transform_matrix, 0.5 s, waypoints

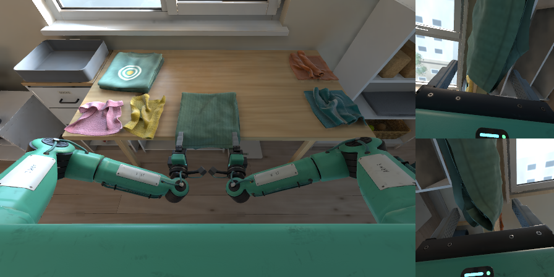R 544 -107 742, 100 -1 -8, 8 0 100, 98. L 544 107 745, 100 -1 -8, -8 -1 -100, 98. Base. Head 0 54. Camera 128 0 1363, 58 0 -81, 0 -100 0
right matrix: 0.006 0.084 0.996 0.544 1.000 -0.004 -0.005 -0.107 0.003 0.996 -0.084 0.742; gripper: 0.098
left matrix: -0.005 -0.078 0.997 0.544 -1.000 -0.012 -0.006 0.107 0.013 -0.997 -0.078 0.745; gripper: 0.098
base: 0.000 0.000 0.000
head: 0.000 0.948

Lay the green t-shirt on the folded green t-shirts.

right matrix: 0.011 0.083 0.996 0.549 1.000 -0.006 -0.010 -0.107 0.005 0.996 -0.083 0.753; gripper: 0.084
left matrix: 0.000 -0.084 0.996 0.550 -1.000 -0.014 -0.002 0.107 0.014 -0.996 -0.084 0.756; gripper: 0.086
